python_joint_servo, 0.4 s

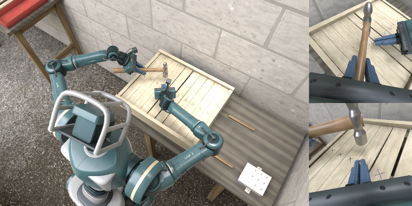R joints 86 25 -97 104 -145 44 65, 545 61 155, 64 55 -54, 64 -77 -2, 3. L joints 95 62 -90 104 -76 51 -16, 532 189 215, 41 -57 -72, -82 -58 -1, 21. Torso joints 253. Base. Camera -81 -406 1287, 38 34 -86, 60 -80 -5
right.servo_j([1.502, 0.439, -1.686, 1.819, -2.533, 0.770, 1.133])
right.gripper.move(0.003)
left.servo_j([1.656, 1.083, -1.563, 1.820, -1.327, 0.888, -0.282])
left.gripper.move(0.021)
torso.move(0.253)
base.move(0.000, 0.000, 0.000)

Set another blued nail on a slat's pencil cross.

right.servo_j([1.482, 0.441, -1.686, 1.822, -2.560, 0.770, 1.141])
right.gripper.move(0.005)
left.servo_j([1.652, 1.090, -1.559, 1.826, -1.324, 0.876, -0.286])
left.gripper.move(0.000)
